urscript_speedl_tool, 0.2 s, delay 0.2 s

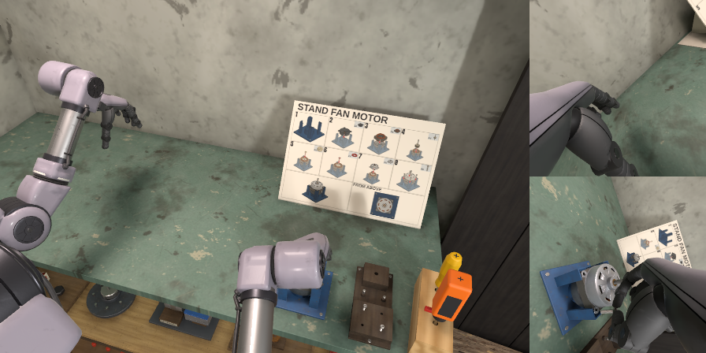R 118 670 479, 42 91 5, -14 1 99, 0, tips 15 36 108, 21 54 110, 5 45 64, -12 42 57, -28 39 52. L -374 575 856, 0 100 0, -44 0 -90, 96, tips 15 12 123, 26 -105 124, 5 -106 125, -16 -106 122, -40 -102 103. Base. Camera 810, 1 64 77, 100 -2 0

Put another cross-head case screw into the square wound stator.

speedl(in_tool([0.098, 0.059, 0.062, 0.00, 0.00, 0.00]), a=5) # right
rq_move(255) # right
set_thumb([0.000, 0.000, 0.000]) # right
set_index([0.000, 0.000, 0.000]) # right
set_middle([0.000, 0.000, 0.000]) # right
set_ring([0.000, 0.000, 0.000]) # right
set_little([0.000, 0.000, 0.000]) # right
speedl(in_tool([0.000, 0.000, 0.000, 0.00, 0.00, 0.00]), a=5) # left
rq_move(0) # left
set_thumb([0.000, 0.000, 0.000]) # left
set_index([0.000, 0.000, 0.000]) # left
set_middle([0.000, 0.000, 0.000]) # left
set_ring([0.000, 0.000, 0.000]) # left
set_little([0.000, 0.000, 0.000]) # left
set_base([0.000, 0.000, 0.00])
